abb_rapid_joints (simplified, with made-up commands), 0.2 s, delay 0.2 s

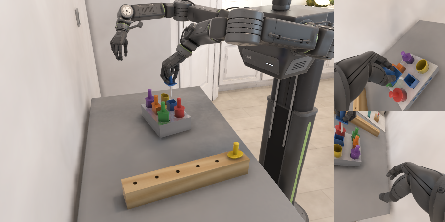R joints 112 71 -112 71 125 -67 -53, 541 -453 239, 0 0 -100, 70 72 0, 48, tips 13 9 105, 20 70 106, 5 70 105, -8 34 55, -18 33 50. L joints 106 -3 -103 100 65 -73 94, 440 -159 199, 0 0 -100, -96 29 0, 9, tips 13 -29 104, 20 -49 105, 5 -51 105, -8 -35 47, -18 -35 43. Torso joints 773. Base. Camera 900 760 610, -38 -79 -47, -89 45 -4
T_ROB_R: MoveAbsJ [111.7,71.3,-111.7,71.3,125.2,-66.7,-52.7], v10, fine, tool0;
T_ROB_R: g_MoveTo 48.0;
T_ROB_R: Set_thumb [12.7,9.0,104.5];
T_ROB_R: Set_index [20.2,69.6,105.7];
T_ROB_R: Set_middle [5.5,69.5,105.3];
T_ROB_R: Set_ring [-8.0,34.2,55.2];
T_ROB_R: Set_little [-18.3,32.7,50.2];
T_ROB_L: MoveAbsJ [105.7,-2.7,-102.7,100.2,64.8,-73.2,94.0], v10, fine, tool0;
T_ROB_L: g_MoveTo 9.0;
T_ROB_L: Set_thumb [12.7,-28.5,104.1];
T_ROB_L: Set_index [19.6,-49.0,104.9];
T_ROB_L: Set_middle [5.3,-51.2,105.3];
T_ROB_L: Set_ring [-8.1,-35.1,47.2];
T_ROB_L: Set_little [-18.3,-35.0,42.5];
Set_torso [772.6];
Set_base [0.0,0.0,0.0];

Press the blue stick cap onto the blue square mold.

T_ROB_R: MoveAbsJ [111.7,71.4,-111.7,71.4,125.2,-66.6,-52.8], v10, fine, tool0;
T_ROB_R: g_MoveTo 48.3;
T_ROB_R: Set_thumb [12.8,8.4,104.5];
T_ROB_R: Set_index [20.2,69.8,105.7];
T_ROB_R: Set_middle [5.4,69.3,105.3];
T_ROB_R: Set_ring [-8.0,34.2,54.8];
T_ROB_R: Set_little [-18.2,32.7,50.3];
T_ROB_L: MoveAbsJ [100.2,-4.3,-101.5,99.6,59.9,-76.1,94.9], v150, fine, tool0;
T_ROB_L: g_MoveTo 0.0;
T_ROB_L: Set_thumb [13.7,-36.6,102.1];
T_ROB_L: Set_index [19.6,-46.0,103.9];
T_ROB_L: Set_middle [5.2,-46.3,102.8];
T_ROB_L: Set_ring [-9.1,-36.1,47.2];
T_ROB_L: Set_little [-18.0,-35.1,42.4];
Set_base [-0.2,0.2,0.0];
